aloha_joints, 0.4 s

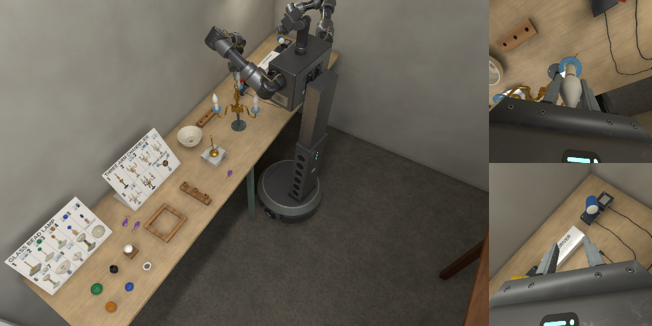R joints 116 63 -125 121 -68 -35 -9, 538 -481 328, 57 -29 -77, -47 -88 -1, 46. L joints 117 6 -124 110 -54 18 -22, 461 79 308, -3 2 -100, -54 -84 0, 34. Torso joints 933. Base. Camera -785 1344 1752, 41 -43 -80, -75 -66 -4
[2.046, 0.100, -2.158, 1.915, -0.936, 0.316, -0.376, 0.31, 2.024, 1.097, -2.189, 2.104, -1.178, -0.615, -0.153, 0.42, 0.933, 0.000, 0.000, 0.000]

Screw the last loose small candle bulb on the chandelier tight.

[2.086, 0.068, -2.230, 1.919, -0.845, 0.332, -1.160, 0.41, 2.020, 1.099, -2.189, 2.101, -1.172, -0.617, -0.159, 0.42, 0.935, 0.000, 0.000, 0.000]
